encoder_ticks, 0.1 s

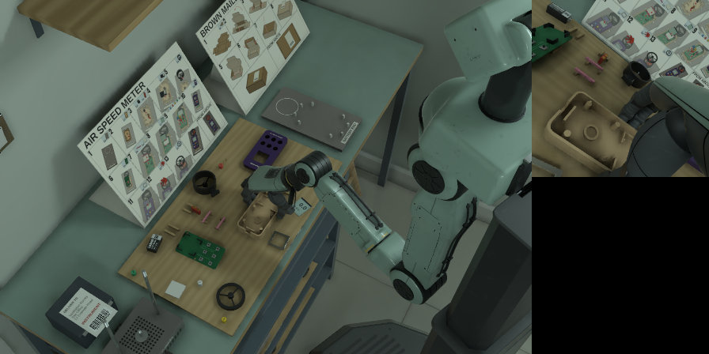R joints -4 -8 116 11 -72 -18, 502 88 807, 1 0 -100, 93 38 1, 70, tips 20 10 149, 27 99 150, 5 100 150, -16 99 145. Torso joints 665. Base. Camera -284 667 2288, 47 -35 -81, -61 -79 -1
1999,1955,3362,2177,1232,1842,70,20,10,149,27,99,150,5,100,150,-16,99,145,665,0,0,2048

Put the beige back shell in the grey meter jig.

2000,1957,3375,2176,1217,1844,54,20,27,148,27,91,149,5,95,149,-16,97,145,665,0,0,2048
